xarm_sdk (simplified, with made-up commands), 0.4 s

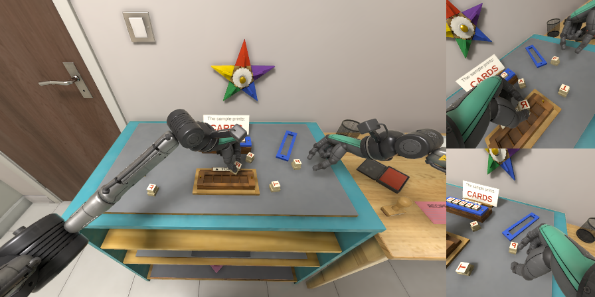R 508 -267 82, -2 49 -87, 100 1 -2, 17, tips 15 24 125, 15 69 126, 6 44 75, -10 40 66, -22 39 60. L 481 -26 92, -12 -29 -95, -92 38 0, 7, tips 16 -32 125, 15 -62 126, 7 -45 62, -10 -43 56, -22 -42 51. Base. Head 1 36. Camera 145 2 474, 73 2 -69, 2 -100 0
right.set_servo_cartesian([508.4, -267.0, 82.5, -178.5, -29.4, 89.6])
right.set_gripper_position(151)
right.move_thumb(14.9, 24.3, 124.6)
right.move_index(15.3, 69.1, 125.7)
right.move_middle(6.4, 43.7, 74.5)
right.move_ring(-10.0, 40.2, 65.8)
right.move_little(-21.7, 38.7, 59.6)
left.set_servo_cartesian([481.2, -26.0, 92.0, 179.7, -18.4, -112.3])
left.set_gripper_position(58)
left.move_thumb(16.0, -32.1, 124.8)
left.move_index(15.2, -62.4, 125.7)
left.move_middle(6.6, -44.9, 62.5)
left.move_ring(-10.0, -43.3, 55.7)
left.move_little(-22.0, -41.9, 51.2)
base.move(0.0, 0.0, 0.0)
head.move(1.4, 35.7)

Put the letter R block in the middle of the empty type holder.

right.set_servo_cartesian([508.4, -266.8, 82.6, -178.5, -29.3, 89.6])
right.set_gripper_position(153)
right.move_thumb(14.9, 24.2, 124.7)
right.move_index(15.0, 68.8, 125.7)
right.move_middle(6.4, 43.6, 74.6)
right.move_ring(-10.0, 40.2, 65.9)
right.move_little(-21.5, 38.8, 59.6)
left.set_servo_cartesian([475.8, -4.6, 93.8, 179.5, -30.6, -99.7])
left.set_gripper_position(0)
left.move_thumb(17.2, -47.4, 120.0)
left.move_index(18.1, -47.9, 120.9)
left.move_middle(6.6, -44.9, 62.4)
left.move_ring(-10.1, -43.5, 55.5)
left.move_little(-21.6, -42.0, 51.3)
head.move(1.3, 35.6)
